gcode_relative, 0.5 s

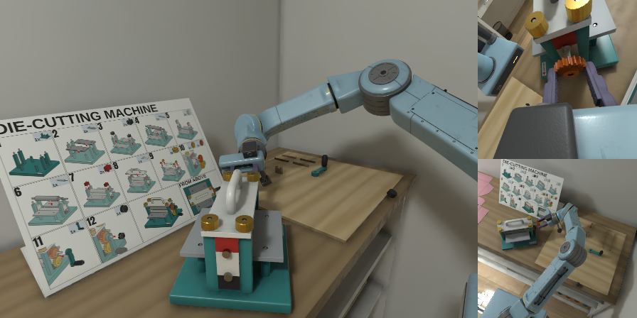R 573 115 96, -57 71 -42, 81 56 -15, 37. Base. Camera 228 539 336, 64 -70 -32, -75 -66 -3

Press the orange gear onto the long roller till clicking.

G91 G1 X-7.6 Y10.2 Z0.0 A0.0 B0.0 C0.0 S29.4
